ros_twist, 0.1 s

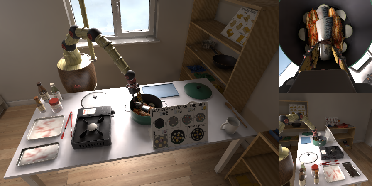R 603 578 76, 24 21 -95, 68 -74 0, 49. Base. Camera 1598 398 1022, -76 14 -63, 19 98 -1

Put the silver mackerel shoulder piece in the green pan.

twist: {linear: {x: 0.000, y: 0.000, z: 0.000}, angular: {x: 0.00, y: 0.00, z: 0.00}}
gripper: {position: 0.068}
cmd_vel: {linear: {x: 0.000, y: 0.000}, angular: {z: 0.00}}
